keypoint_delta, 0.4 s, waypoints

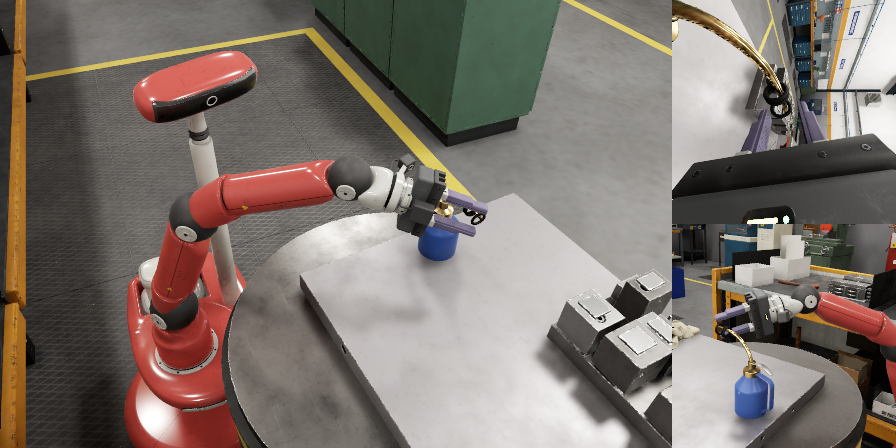R 234 624 700, 95 26 -17, 28 -96 9, 38. Camera 1706, 0 67 74, 100 0 0

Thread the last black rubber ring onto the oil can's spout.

R500500500504484502495515499
